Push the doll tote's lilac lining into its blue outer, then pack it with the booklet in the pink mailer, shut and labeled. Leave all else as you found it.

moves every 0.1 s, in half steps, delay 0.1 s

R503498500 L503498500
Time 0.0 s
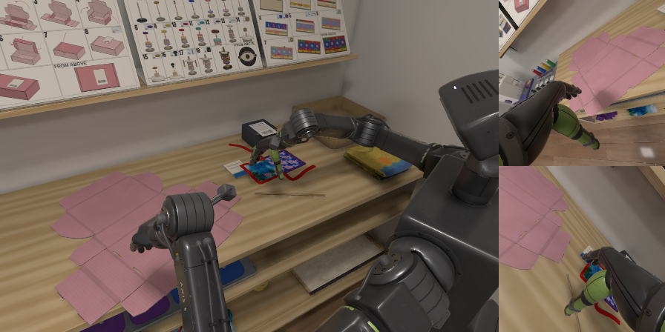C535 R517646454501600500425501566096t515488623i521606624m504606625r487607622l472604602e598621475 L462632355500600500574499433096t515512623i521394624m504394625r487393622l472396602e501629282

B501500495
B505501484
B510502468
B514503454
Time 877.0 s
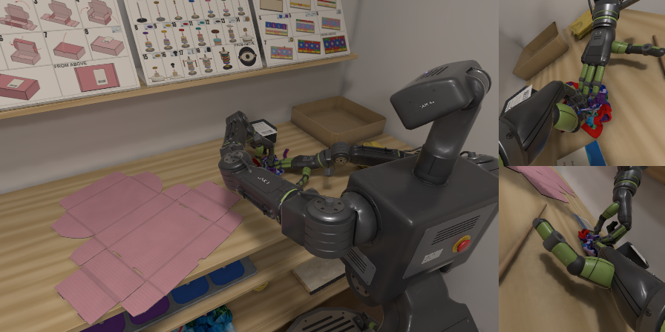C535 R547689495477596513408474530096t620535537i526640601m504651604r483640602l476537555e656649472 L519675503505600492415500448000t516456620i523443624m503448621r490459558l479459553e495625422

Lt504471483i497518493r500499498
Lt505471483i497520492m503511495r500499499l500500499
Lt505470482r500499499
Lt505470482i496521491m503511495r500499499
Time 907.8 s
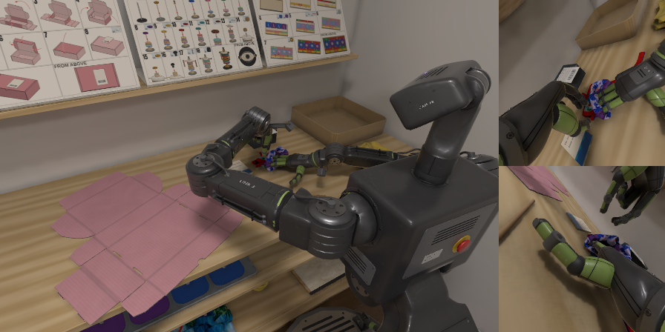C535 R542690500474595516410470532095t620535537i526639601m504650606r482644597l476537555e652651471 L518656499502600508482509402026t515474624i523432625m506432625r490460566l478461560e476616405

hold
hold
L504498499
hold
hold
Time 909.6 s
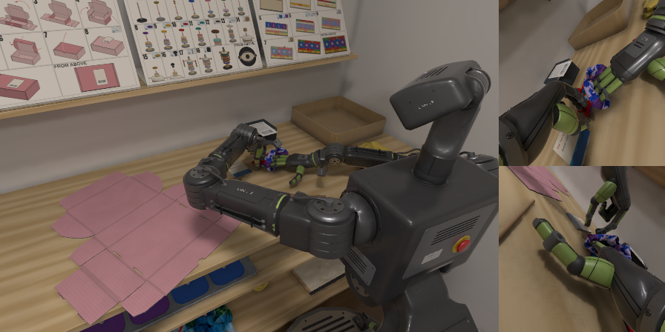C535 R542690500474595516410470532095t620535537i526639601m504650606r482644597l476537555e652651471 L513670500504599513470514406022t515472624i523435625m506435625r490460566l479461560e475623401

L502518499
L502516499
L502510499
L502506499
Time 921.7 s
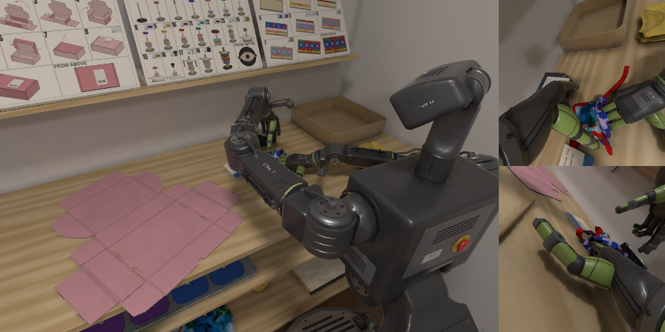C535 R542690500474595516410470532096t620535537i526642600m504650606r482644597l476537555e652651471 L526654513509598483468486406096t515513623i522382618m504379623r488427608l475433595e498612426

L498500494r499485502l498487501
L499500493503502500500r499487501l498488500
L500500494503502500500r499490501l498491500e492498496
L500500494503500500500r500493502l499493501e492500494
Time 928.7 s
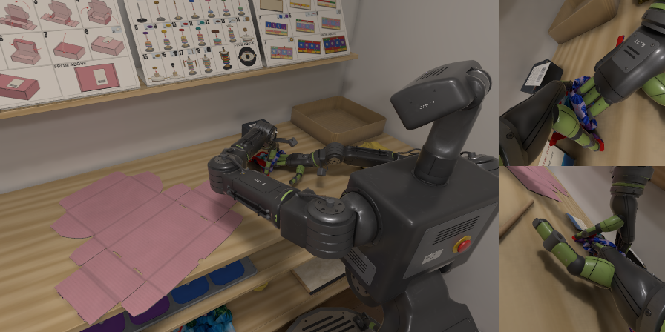C535 R542689500473595517410469531096t620535537i526642600m504650606r482644597l476537555e651651471 L525678508496600499469498405096t515514622i522382618m504378622r485369610l465381591e487623416

R494496502501500502500 L502506496500498500500
R494498502 L502506496500496500500
R491498502 L503508495500494500500
R491498502
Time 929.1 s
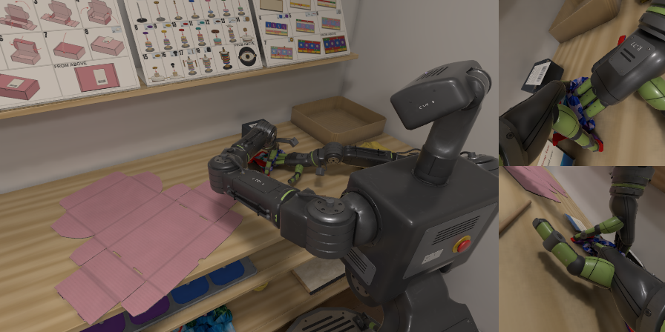C535 R540689501472595517411468531096t620535537i526642600m504650606r482644597l476537555e650651471 L525678507496600499471498404096t513514622i522382618m504378622r485369610l465381591e487623416

R491498502501500502500 L502506496499496498500
R493500504 L505506496500494497500
R493500504498502501500 L505506496502494499500
R493498504 L503506495500494500500
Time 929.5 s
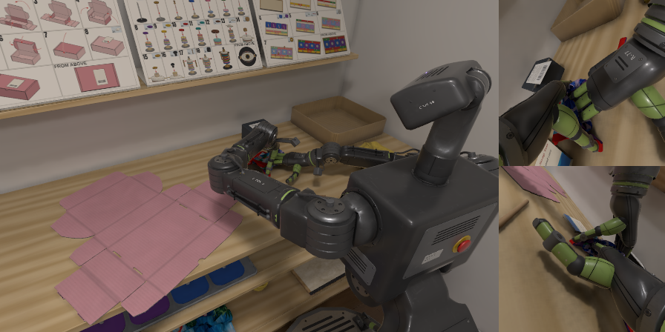C535 R538689502472594517411467532096t620535537i526642600m504650606r482644597l476537555e648652472 L526678507497600499474499403096t513515622i522382618m504378622r485369610l465381591e487623416

R493498504501500502500 L503506495499494498500
R494498502 L505506496
R493498501 L505506496502496499500
R491498502500502500500 L505506496502494499500
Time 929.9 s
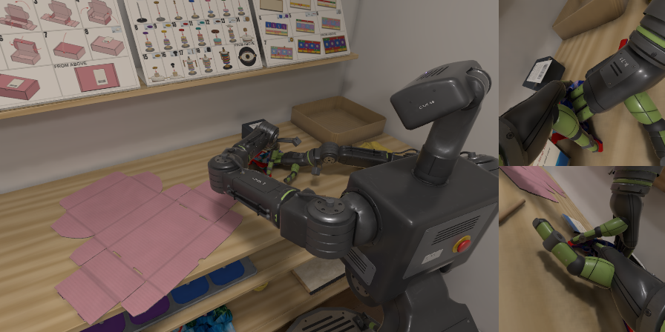C535 R537689503471594518411467532096t620535537i526642600m504649606r482644597l476537555e647652472 L527678507497600499477498403096t513515622i522382618m504378622r485369610l465381591e487623416

R494498502
L503506497499498498500
hold
hold
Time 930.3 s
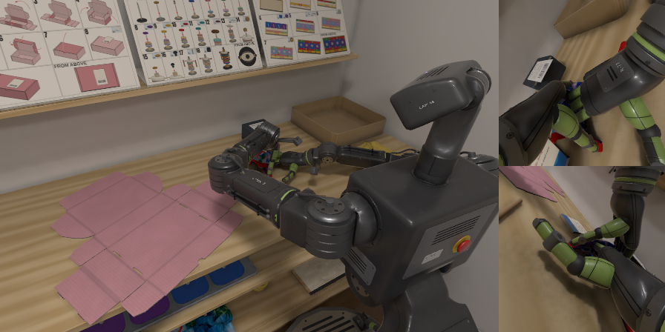C535 R536689503471594518411467532096t620535537i526642600m504649606r482644597l476537555e646652472 L527678507498600498479498402096t512515622i522382618m504378622r485369610l465381591e487623416

hold
R500498500
R498498501 L502506496500498497500
R497498500 L502506496499498493500
R496498501 L500506497499498490500
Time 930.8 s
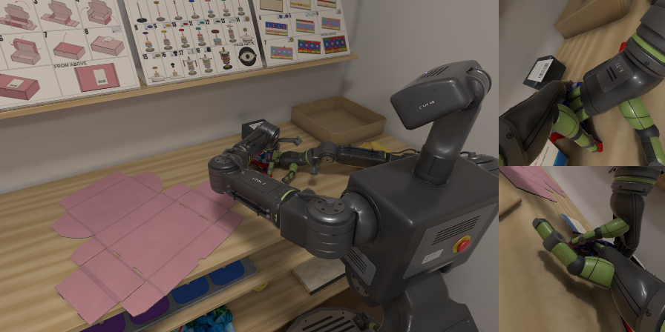C535 R536689504471594518411467532096t620535537i526642600m504649606r482644597l476537555e645652472 L527678507499600499480498402096t512515622i522382618m504378622r485369610l465381591e487623416

R496498501 L500506497498498488500
R496496501 L502506496500498487500
R496498501 L502508496500498487500
R496498501 L502508496498498488500
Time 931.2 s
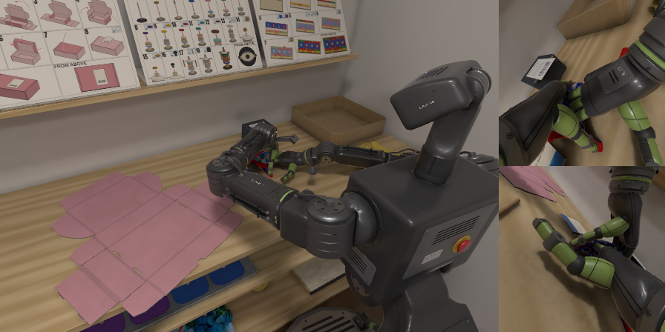C535 R534689504471594518411467532096t620535537i526641600m504649606r483644597l476537555e644652472 L527678507508600498481499402096t512515622i522382618m503378622r485369610l465381591e486625415

R496498501 L502508496499498490500
R497496503501500502500 L503508497499500490500
R494496502 L503508497499500490500
R494498502 L505508496499498493500
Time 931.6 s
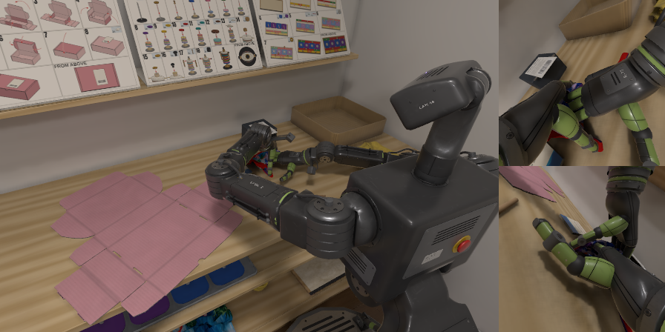C535 R533689505471594519412466532096t620535537i526641600m504649607r483644598l476537555e643652472 L527678507515599497481500402096t512515622i522382618m503378622r485369610l465381591e486627414

R494498502 L503508495499498493500
R494498502 L505508496499500493500
R493496504500500503500 L505508496499500493500
R493496504 L505508496499498493500
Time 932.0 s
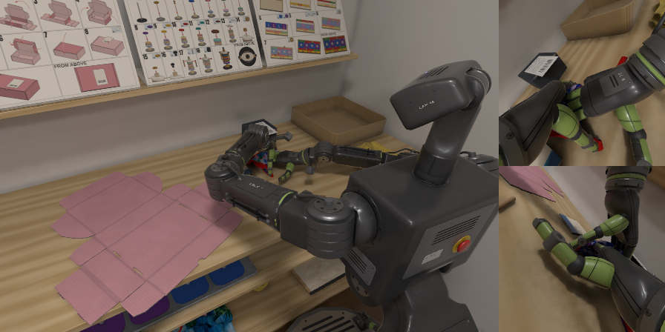C535 R532690505471594519412466532095t620535537i526641600m504649607r483644598l476537555e642652472 L527678507519598496482500402096t512514622i522382618m503378622r485369610l465381591e486627414

R494496502r500501500 L503508495499498493500
R494496502 L503508495499500493500
R496496501 L505508496500500494500
R496496501 L505508496499500496500
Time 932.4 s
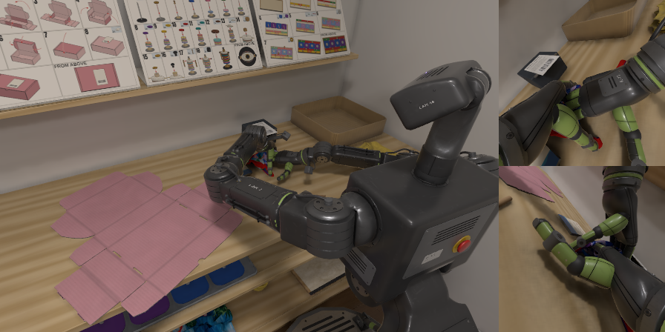C535 R531690506470593519412465532095t620535537i526641600m504649607r483644598l476537555e641652472 L527678507524597496483501401096t512514622i522382618m503378622r485369610l465381591e486628413

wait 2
Lm501500500
hold
Lm501501500
hold
R503498500 Lm500502501
hold
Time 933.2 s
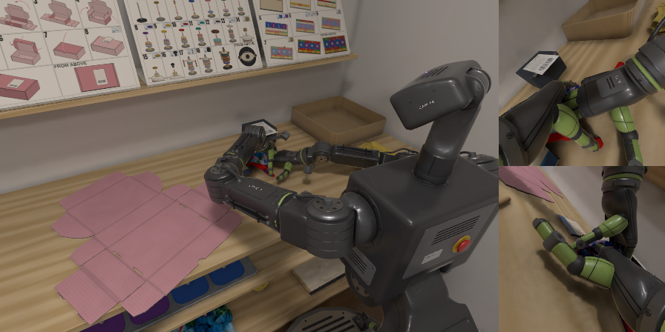C535 R530689506470593519412465532096t620535537i526641600m504649606r483645598l476537555e641651472 L527678507525597495483500401096t514514622i522382618m505378622r485369610l465381591e486629413

Lm499502502
R502498499
Lm498502501
hold
Lm499501500
R500498500501500502500 Lm499501499
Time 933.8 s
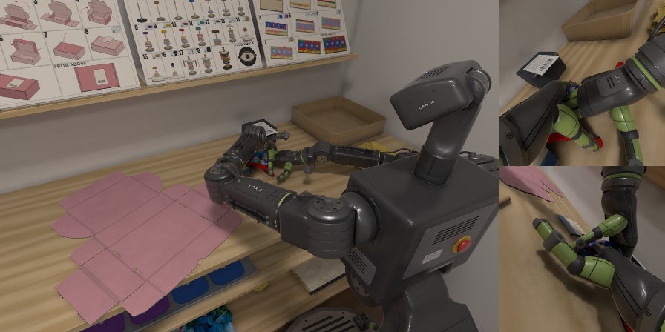C535 R531689506470593519412465532096t620535537i526641600m504649606r483645598l476537555e641651472 L528678507525597496483500402096t514514622i522382618m504379623r485369610l465381591e486629413

R497498503 L502508496500498497500e496498495
R494500502 Lm500501499e497500497
R494500502501502502500 L503506495500498497500
R494498502501502504500 L503506495500498494500m501499500
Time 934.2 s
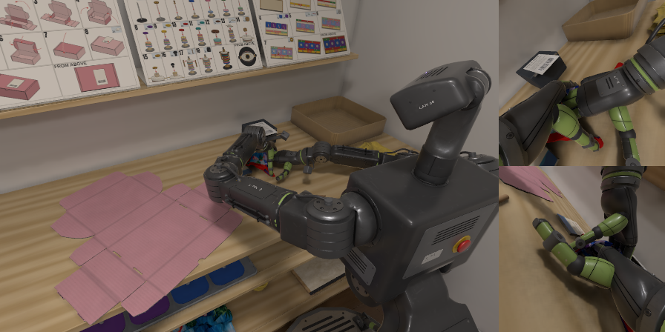C535 R530690507469593519412464532096t620535537i526641600m504649606r483645598l476537555e640652472 L528678507526596496483500401096t514514622i522382618m503379622r485369610l465381591e485628413

R494500502 L503506495500498494500m501499501
R493500504r499500499 L503506495500496494500
R494500505501500502500
R494498505 L503506495502498496500
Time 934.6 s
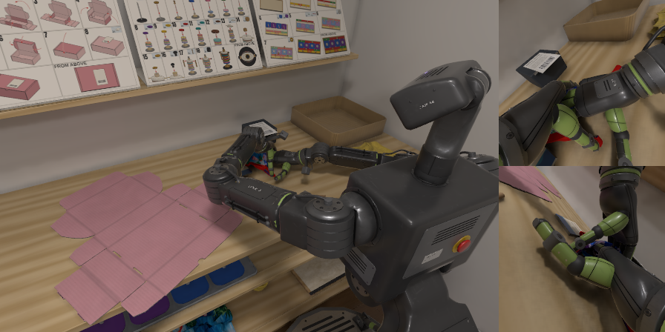C535 R528690508467592520413462532096t620535537i526641600m505649606r484643599l476537555e639653471 L528678506530595496485501401096t514514622i522382618m504378622r485369610l464380590e485629412

R494498505500502503500 L505506493500498494500
R494498505500502503500 L506508492
R497496505501502502500 L508508494500500497500
R497494505 L508508494500500497500
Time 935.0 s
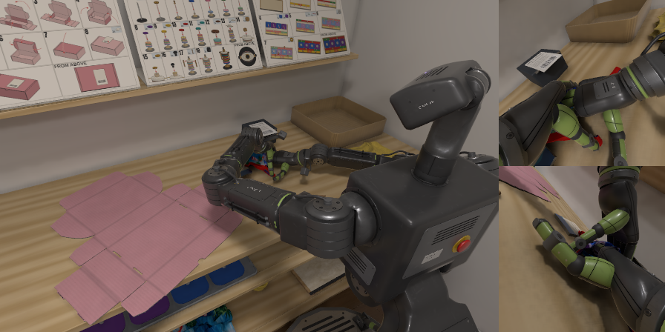C535 R527691508466592521414460532096t620535537i526641600m504649606r485643599l476537555e638653471 L528678506532595497486501401096t514514622i522382618m504378622r485369610l464379588e484629412

R497494503r497502498
Ll501502502
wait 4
R500494500497502497500
R502494499495502494500
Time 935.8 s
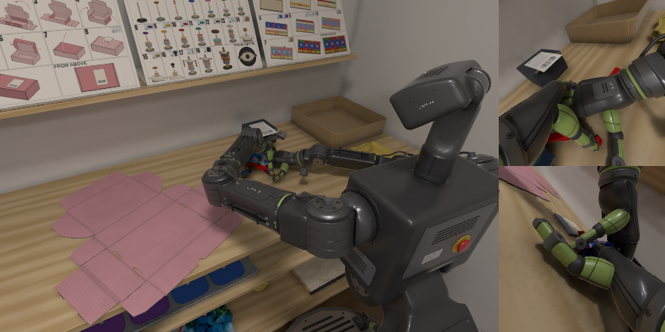C535 R527691509466591522414460532096t620535537i526641600m504649606r486643600l476537555e637653471 L528678506533594497486501401096t514514622i522382618m504378622r485369610l463379588e484630412

R502492499495502491500
R502494499496500493500
R500494500496500495500
R501494502
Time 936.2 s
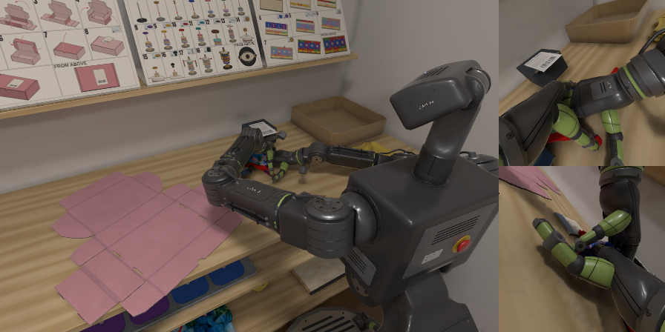C535 R527691508470593520412465533096t620535537i526641600m504649606r485643599l476537555e636652472 L528678506533594496486501401096t514513622i522382618m504378622r485369610l464380589e484630412

hold
hold
L505502496
L502496496
L500488497501500502500
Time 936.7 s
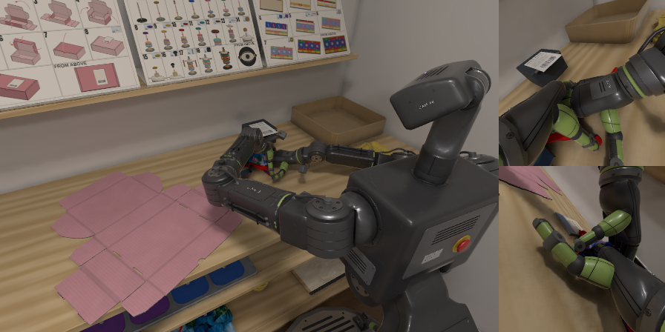C535 R527690508471594519412466533096t620535537i526641600m504649606r485643599l476537555e636651472 L528678506533594496486501401096t515513623i522382618m504378622r485369610l464380589e484630412

L496476501
L493468504501502504500
L491462508501504507500
L490458513499504508500
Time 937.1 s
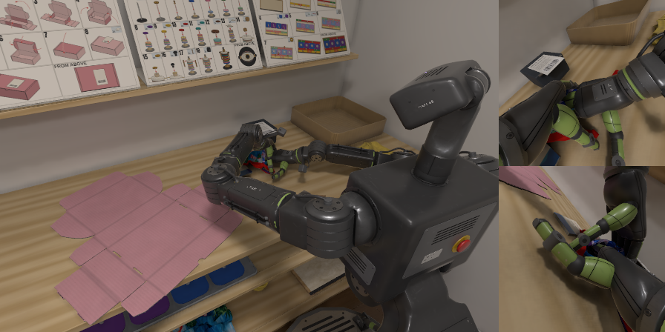C535 R527690509471594519412466534096t620535537i526642600m504649606r483644598l476537555e636651472 L527674507531595496485501401096t515513623i522382618m504378622r485369610l464381590e484628412

L487456516499506508500
L487452519499506508500
L487452519498506510500
L494452518496506511500
